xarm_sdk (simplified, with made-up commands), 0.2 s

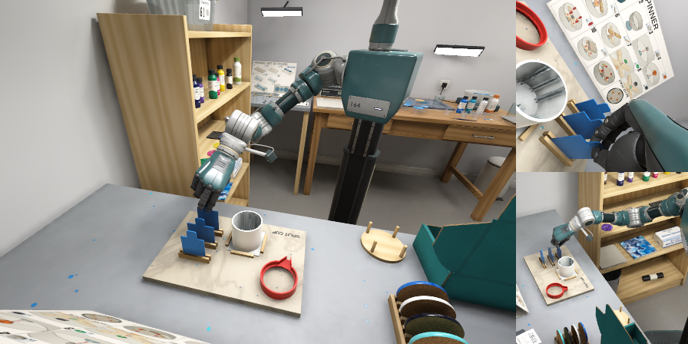R 671 -183 974, 25 -33 -91, 88 46 8, 0, tips 15 40 124, 24 52 125, 5 53 124, -10 40 62, -21 39 57. Base. Camera 989 209 1363, -70 -51 -50, -60 80 3
arm.set_servo_cartesian([670.9, -182.9, 974.0, 175.2, 24.4, 115.8])
arm.set_gripper_position(0)
arm.move_thumb(15.2, 40.0, 123.6)
arm.move_index(23.8, 52.2, 125.3)
arm.move_middle(5.4, 52.5, 124.4)
arm.move_ring(-9.6, 40.1, 62.4)
arm.move_little(-21.1, 39.4, 56.5)
base.move(0.0, 0.0, 0.0)

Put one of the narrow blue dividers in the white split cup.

arm.set_servo_cartesian([668.2, -177.7, 996.4, 175.4, 24.3, 122.1])
arm.move_thumb(17.2, 54.7, 118.0)
arm.move_index(21.7, 44.0, 122.0)
arm.move_middle(5.6, 46.3, 121.4)
arm.move_ring(-9.6, 40.1, 59.4)
arm.move_little(-20.1, 39.9, 55.2)
base.move(0.1, -0.2, 0.0)
